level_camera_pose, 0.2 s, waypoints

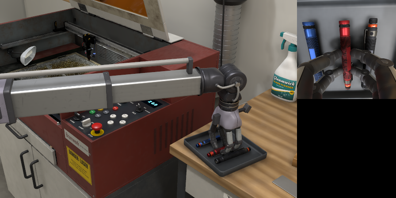R 243 725 991, 0 100 0, 50 0 -86, 13, tips 19 -15 146, 18 14 147, -18 15 146, -18 -14 146. Camera 746, 0 48 88, 100 0 0
R561681498500600500550500414013t500500500i500500500m500500500r500500500

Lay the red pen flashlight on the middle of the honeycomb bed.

R561681498504600496550494414000t500505498i500491496m500494498r500508497
